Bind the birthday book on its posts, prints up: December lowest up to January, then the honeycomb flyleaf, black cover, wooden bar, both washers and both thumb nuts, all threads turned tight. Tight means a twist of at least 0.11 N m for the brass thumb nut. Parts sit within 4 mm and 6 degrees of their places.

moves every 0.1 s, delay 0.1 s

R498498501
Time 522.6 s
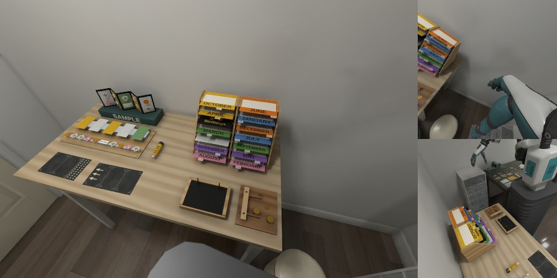C547 R597560291500600500537500593096t515488623i521606624m504606625r487607622l472604602e589489190 E522546

R498496501e504501498
R498489501e504494498
R499480501e504485498
R499472501e499475499
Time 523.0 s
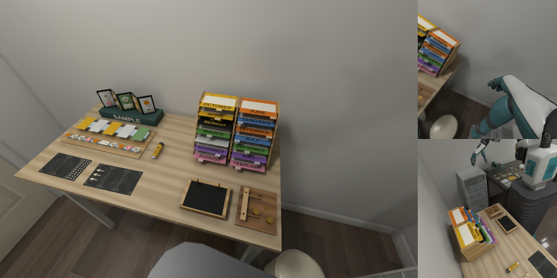C547 R597560292500600500537500593096t515488623i521606624m504606625r487607622l472604602e588489190 E522546

R498468501e492469501
R498471502e495472501
R498475502e503478500
R499478502e507481500
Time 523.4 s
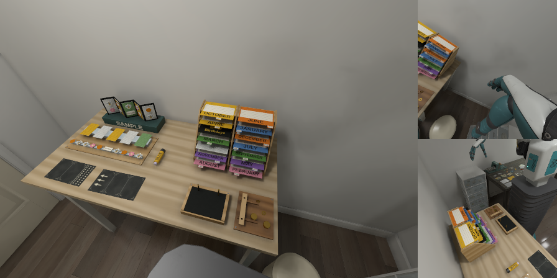C546 R597559293500600500537500593096t515488623i521606624m504606625r487607622l472604602e585486192 E522546

R499478502e507482499
R499482502e514487499
Re515496498
hold
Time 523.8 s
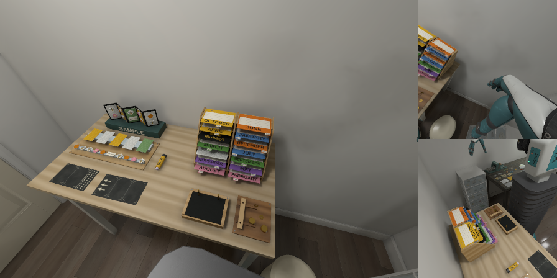C546 R598561294500600500537500593096t515488623i521606624m504606625r487607622l472604602e588488193 E522546

hold
hold
hold
hold
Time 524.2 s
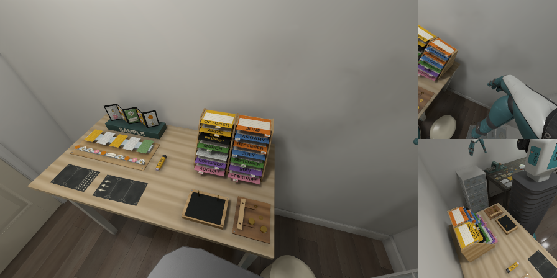C546 R597561294500600500537500593096t515488623i521606624m504606625r487607622l472604602e588488193 E522546

B499501502
B497506507
B494513516
B491520525
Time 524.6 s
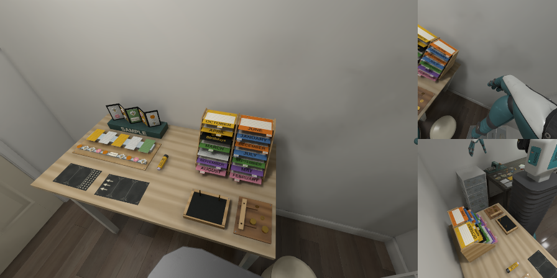C546 R597561294499600500537500593096t515488623i521606624m504606625r487607622l472604602e586488193 E522546

R493496502 B487527534
B484533542
B480539549
B478542554
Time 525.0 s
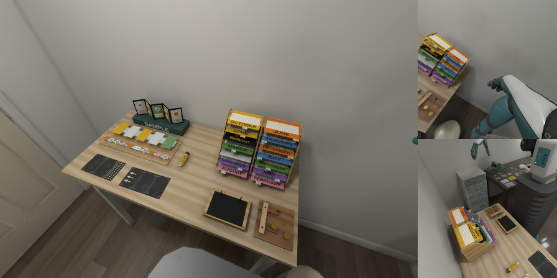C546 R597561294500600500537500593096t515488623i521606624m504606625r487607622l472604602e588487191 E522546

B476547560
B475548563
B473550565
B473550566
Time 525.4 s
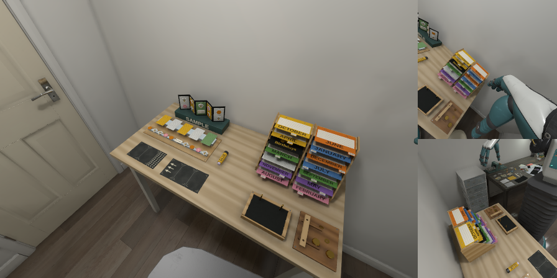C546 R597561293500600500537500593096t515488623i521606624m504606625r487607622l472604602e587487192 E522546

B473551566
B474550564
B476547560
B478543556
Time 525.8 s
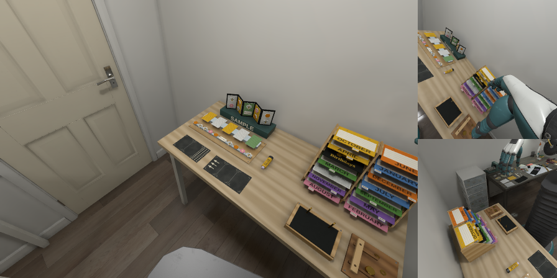C546 R598561293500600500537500593096t515488623i521606624m504606625r487607622l472604602e589488192 E522546

B480539550
B482535544
B486529537
B490521528
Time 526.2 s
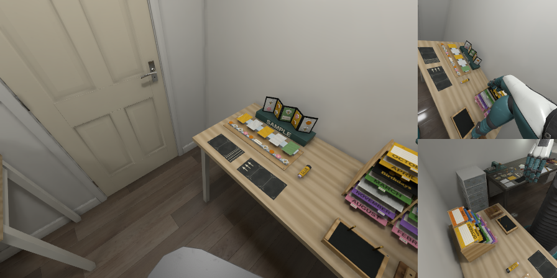C546 R598560293500600500537500593096t515488623i521606624m504606625r487607622l472604602e590489192 E522546

B493515519
B496508510
hold
hold
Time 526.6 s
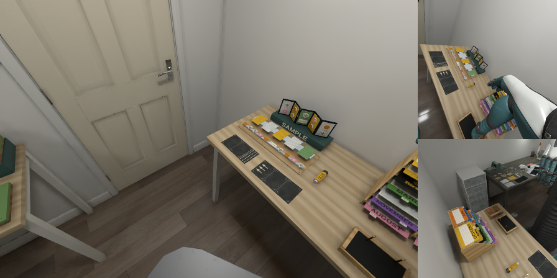C546 R598560293500600500537500593096t515488623i521606624m504606625r487607622l472604602e590489192 E522546

hold
hold
hold
hold
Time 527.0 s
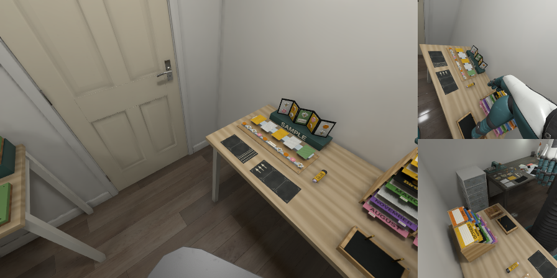C546 R597561294500600500537500593096t515488623i521606624m504606625r487607622l472604602e587488193 E522546

hold
hold
hold
E498500
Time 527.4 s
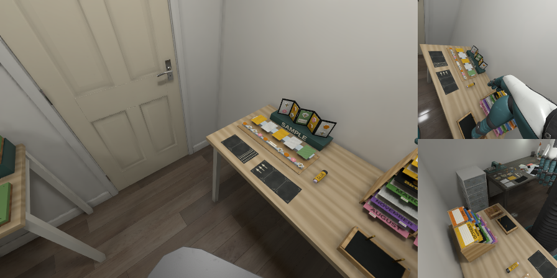C546 R597561294500600500537500593096t515488623i521606624m504606625r487607622l472604602e588488193 E522546

E483500
E457501
E424502
E393503
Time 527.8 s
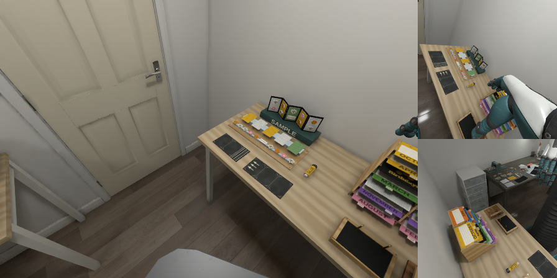C546 R587560307500600500524500597096t515488623i521606624m504606625r487607622l472604602e592488206 E514546

E367504
E349504
E342504
E347504
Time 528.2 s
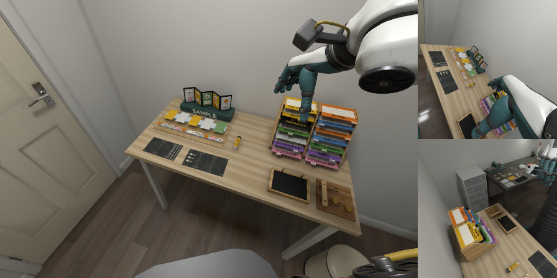C547 R528560343500600500465500594096t515488623i521606624m504606625r487607622l472604602e589487262 E480547

E363504
E387504
E418503
hold
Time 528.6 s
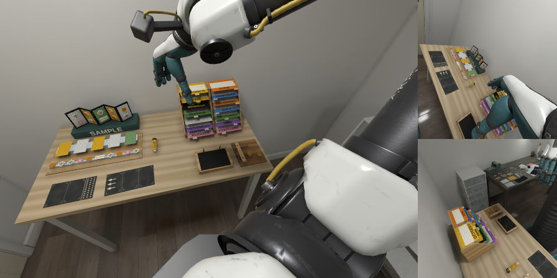C548 R467560342500600500423500564096t515488623i521606624m504606625r487607622l472604602e560487302 E450548

hold
hold
hold
hold
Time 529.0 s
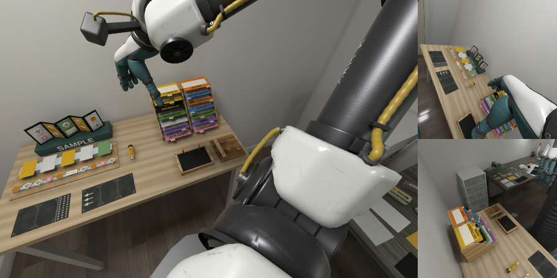C548 R459560339500600500418500558096t515488623i521606624m504606625r487607622l472604602e555487307 E445548

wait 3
Rr500497501
Ri501500500m501500500r500476499l501488505
Ri502500500m502500500r501442481l505457504
Ri502500500r502440455l507437480
Rr502462451l505450456
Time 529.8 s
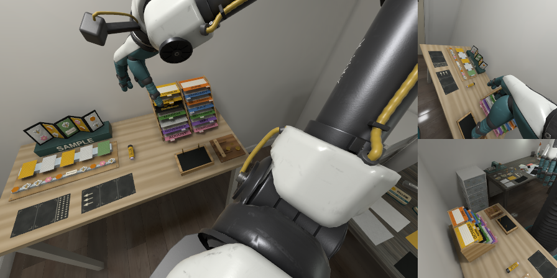C548 R459560339500600500418500558096t515488623i523605624m506606625r488550603l476560605e555487307 E445548

Rl503478458
Rr501499488
hold
R498498501501499499500t500508501i501489501m500492500r501501495l500501496
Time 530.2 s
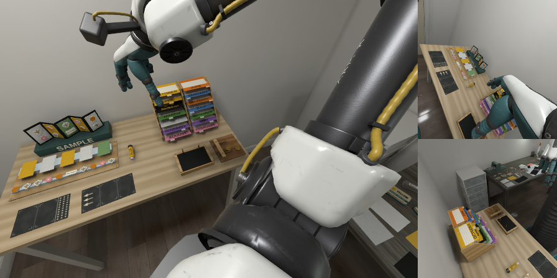C548 R459560339500600500418500558096t515488623i523606624m506606625r490539570l479538563e555487307 E445548

R498496507505494498500t500512501i501485501m500488500r500501496
R497494516510488497500t500513501i500487500m500488500
R498492527515482496500t500512500i500489500m500488500
R499492537518478495500t500513500i500488500m500488500
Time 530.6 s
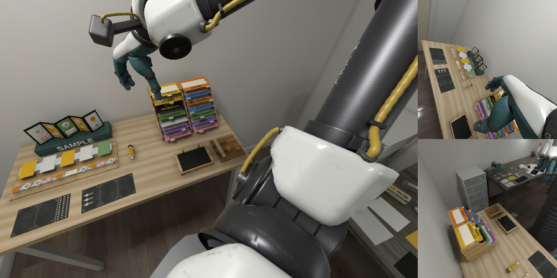C548 R459558346503599512411497545073t515502624i524589625m506592625r490540566l478539560e556491312 E445548

R501493542520477494500t500513500i500487500m500488500
R503494544522478492500t500512500i500488500m500488500
R504496544522480491500t500511500i500488500m501488500
R506498544522482491500t500509500i500488500m501488500
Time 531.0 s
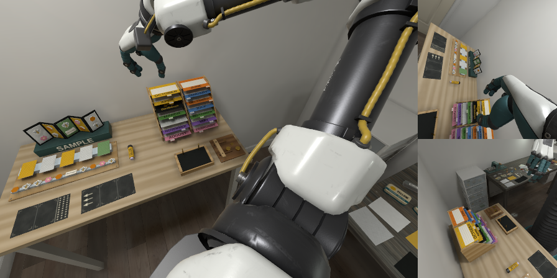C548 R461556366504590543401499513039t515519624i524571625m506575625r490540566l478539560e560503322 E445548

R508501546522483490500t500509500i500489500m500488500
R511504547521484489500t500510500i500495500m500489500
R513508547520485487500t500509500i500496500m500494500
R514511545519485486500t500504500m500496500
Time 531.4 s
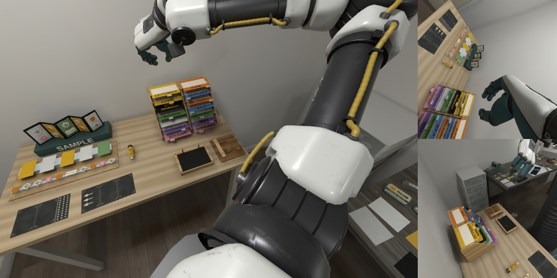C548 R465557384505576564401510495020t515529625i524563626m507563626r490540566l478539560e563520332 E445548

R515514543519486485500t500500499i500499500
R517517542518487484500t500507498i499496499m500495498r500500499l500500498
R519522541517488483500t500502500i500499500m500499500l500500499
R520526539515488482500t501507499i499496499m500497499r500500499l501500499
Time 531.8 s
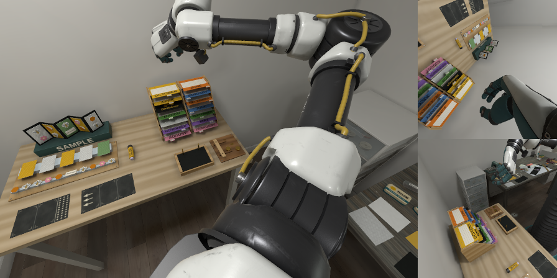C548 R473565404505555583409537481012t515533624i523560625m506560625r490540565l478539559e563538338 E445548

R520530536514489481500t500499501i500502500m500502501
R521532532512489479500r500500501l500500501
R520535527510489479500l500500501
R520538524509488479500e493547500
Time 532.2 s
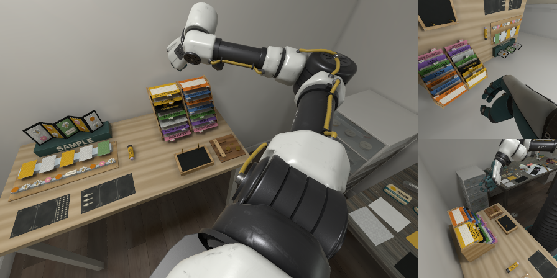C548 R481577415505542591424560477013t515533624i523561625m506561625r490540566l479539560e562553339 E445548

R520543520507488478500t500499500e492554499
R521548517505487476500
R521551513504486475500
R519555509502485475500
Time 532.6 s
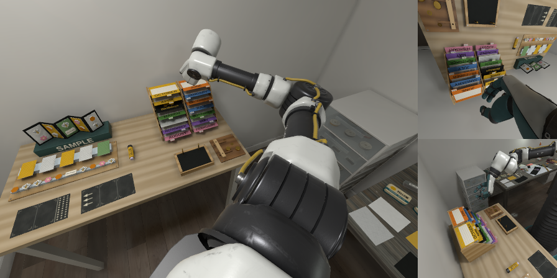C548 R489595423500534594451582471014t515532624i523562625m506561625r490540566l479539560e559573338 E445548

R518557503500484475500
R517560498498483474500
R516562493496482474500
R513561491495483476500
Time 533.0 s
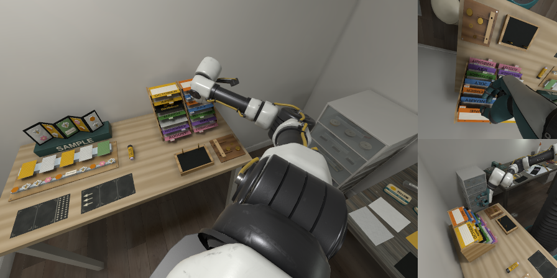C548 R495620424491537592489592462014t515532624i523562625m506561625r490540566l479539560e554590334 E445548

R506545498495488484500
R498526508495495493500
R493514516496499498500
R491513516496500500500
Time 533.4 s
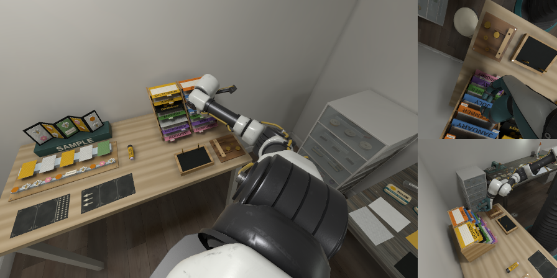C548 R496634426487545588507589455014t515532624i523562625m506561625r490540566l479539560e542601331 E445548

R494508510
hold
hold
hold
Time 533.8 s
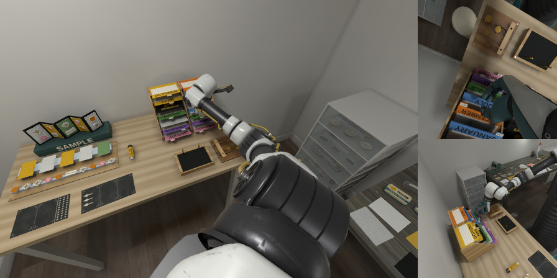C548 R495637429487547587506588453014t515532624i523562625m506561625r490540566l479539560e537603331 E445548

hold
hold
R500496498
R500496497
hold
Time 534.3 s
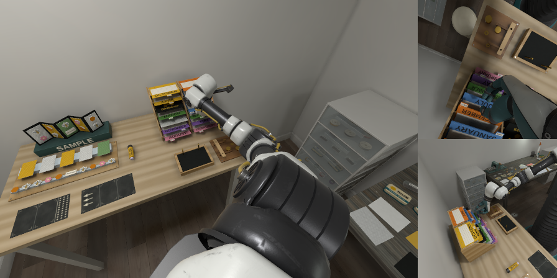C548 R495636428487547587506588454014t515532624i523562625m506561625r490540566l479539560e537603331 E445548

hold
hold
R492501507500500499500
R485505515500499499500
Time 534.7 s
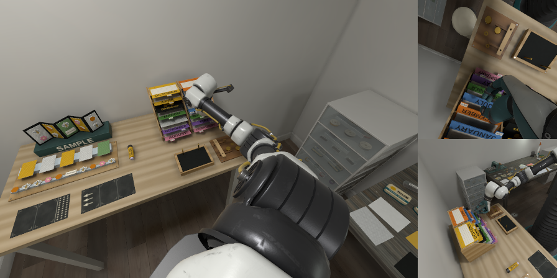C548 R494636429487547587507588454014t515532624i523562625m506561625r490540566l479539560e535603332 E445548

R482506519
R486503517
R491500515
R494498513
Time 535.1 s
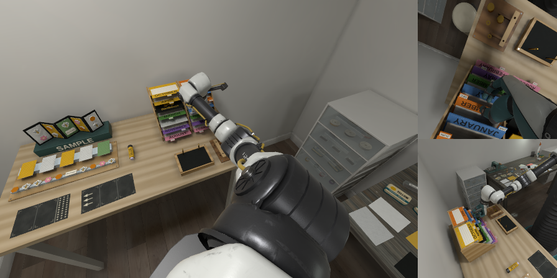C548 R489639437487547587507588453014t515532624i523562625m506561625r490540566l479539560e521602334 E445548

R496498510
R496498507
R497498504
hold
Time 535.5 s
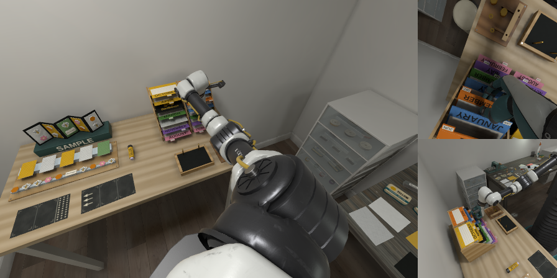C548 R487639440487547587507588453014t515532624i523562625m506561625r490540566l479539560e514599335 E445548

hold
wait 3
Rt500505500i500496500m500495500
R501497498
Ri500496500m500494500
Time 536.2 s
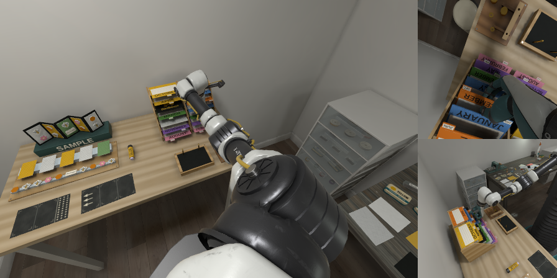C548 R487639441487547587507588454010t515534624i523560625m507559626r490540566l479539560e514599335 E445548

R501496497t500504500i500496500m500494500
R501496497500499500500t500504500i500496500m500494500
R501495498t500504500i500495500
R501496497t500499500i500495500m500499499
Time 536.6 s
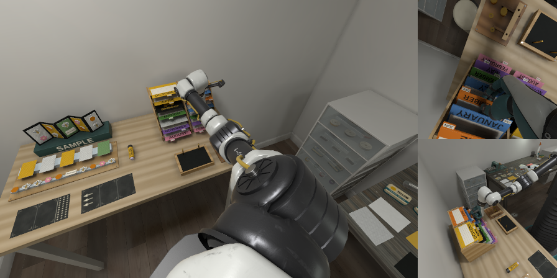C548 R487638440486547587508588454001t515538625i524555625m507553626r490540566l479539560e515599335 E445548

R502495495501500501500t500503499i500499500m499497498
R506493488503500501500t501510497i499499499m499494497r500500498l500500498
R510491479504500501500t501516495i499497498m499492497r500500497
R515492466505500501500t502516494i499495497m500492496l501500497
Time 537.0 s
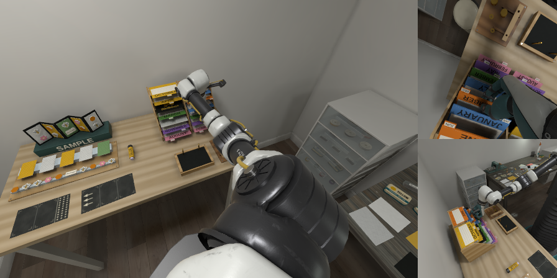C548 R489636438486545588507589456000t515539624i523554625m506552626r490540565l479539559e523603333 E445548

R517494457505500501500t501514495i499493497m499491496r500500497
R514498451505501500500r500500497l501501497
R505501449504503500500r500500497
R488507451504504501500t501514495m500492496r500500497l500500498
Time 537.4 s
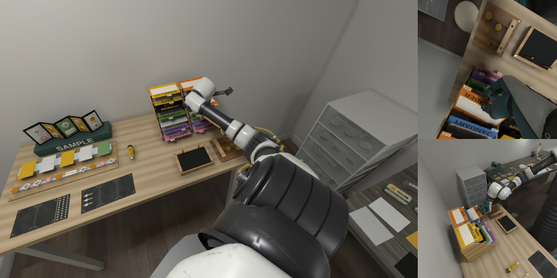C548 R494635422486539591506592462000t515540624i524553625m505551626r490540562l479540556e547604327 E445548

R473512454504505501500r500500497l500500498
R472514452503503501500
R480513446502500500500i498495498r500501497l500501498
R491511442502497500500
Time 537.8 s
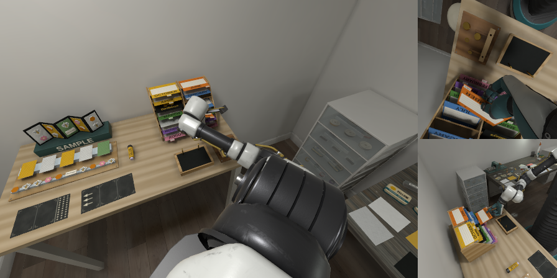C548 R486639403490534593504594466000t516540624i524553625m507551625r490540559l479540553e545616315 E445548

R496512440502495500500
R498513442503496500500m499494497r499501499l500501499
R498515445505497499500
R498516449507499499500
